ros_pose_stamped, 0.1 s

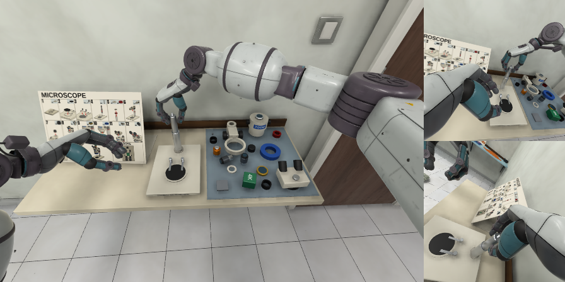R 822 116 929, 1 0 -100, 18 98 0, 23, tips 20 36 153, 34 79 154, 8 80 154. L 594 252 960, 11 -70 -70, -99 -15 0, 32, tips 21 -32 153, 33 -84 155, 9 -84 154. Base. Head -3 43. Camera 232 -5 1352, 73 -4 -68, -5 -100 0
right_pose: {position: {x: 0.8223, y: 0.1160, z: 0.9293}, orientation: {x: 0.089, y: 0.996, z: -0.002, w: 0.007}}
right_gripper: {position: 0.0232}
right_thumb: {thumb_x: 0.0201, thumb_y: 0.0356, thumb_z: 0.1531}
right_index: {index_x: 0.0337, index_y: 0.0789, index_z: 0.1541}
right_middle: {middle_x: 0.0085, middle_y: 0.0796, middle_z: 0.1542}
left_pose: {position: {x: 0.5941, y: 0.2522, z: 0.9603}, orientation: {x: 0.701, y: -0.601, z: 0.292, w: 0.250}}
left_gripper: {position: 0.0315}
left_thumb: {thumb_x: 0.0209, thumb_y: -0.0321, thumb_z: 0.1531}
left_index: {index_x: 0.0332, index_y: -0.0839, index_z: 0.1547}
left_middle: {middle_x: 0.0088, middle_y: -0.0841, middle_z: 0.1543}
base: {forward: 0.0000, left: 0.0000, turn_left: 0.000}
head: {pan: -0.052, tilt: 0.747}

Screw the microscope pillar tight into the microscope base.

right_pose: {position: {x: 0.8211, y: 0.1161, z: 0.9272}, orientation: {x: -0.088, y: 0.996, z: -0.003, w: -0.001}}
right_gripper: {position: 0.0238}
right_thumb: {thumb_x: 0.0203, thumb_y: 0.0356, thumb_z: 0.1531}
right_index: {index_x: 0.0337, index_y: 0.0793, index_z: 0.1541}
right_middle: {middle_x: 0.0085, middle_y: 0.0797, middle_z: 0.1542}
left_pose: {position: {x: 0.5947, y: 0.2529, z: 0.9600}, orientation: {x: 0.700, y: -0.601, z: 0.292, w: 0.250}}
left_gripper: {position: 0.0321}
left_thumb: {thumb_x: 0.0210, thumb_y: -0.0321, thumb_z: 0.1527}
left_index: {index_x: 0.0332, index_y: -0.0842, index_z: 0.1548}
left_middle: {middle_x: 0.0088, middle_y: -0.0844, middle_z: 0.1537}
base: {forward: -0.0001, left: 0.0001, turn_left: 0.000}
